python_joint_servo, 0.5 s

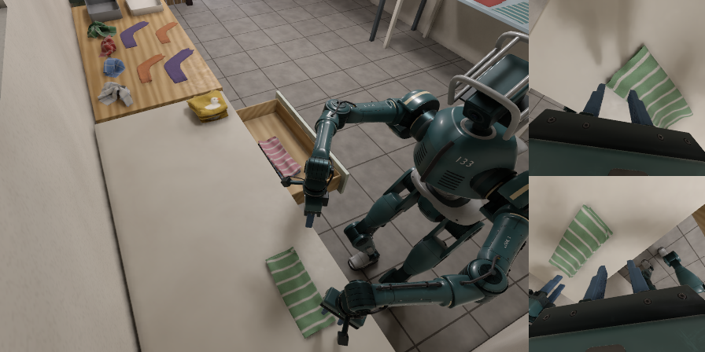R joints 100 14 -89 63 -82 90 -99, 575 -49 1027, 7 12 -99, -53 -84 -14, 36. L joints 90 24 -92 47 96 -82 -125, 639 213 922, 7 -12 -99, 53 -84 14, 41. Torso joints 365. Base. Camera 946 365 1879, -29 -57 -77, -90 44 1
right.servo_j([1.737, 0.247, -1.547, 1.095, -1.428, 1.566, -1.720])
right.gripper.move(0.036)
left.servo_j([1.565, 0.422, -1.610, 0.829, 1.677, -1.426, -2.180])
left.gripper.move(0.041)
torso.move(0.365)
base.move(0.000, 0.000, 0.000)

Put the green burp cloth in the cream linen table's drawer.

right.servo_j([1.649, 0.146, -1.577, 0.879, -1.472, 1.490, -1.846])
right.gripper.move(0.040)
left.servo_j([1.549, 0.421, -1.609, 0.826, 1.670, -1.412, -2.183])
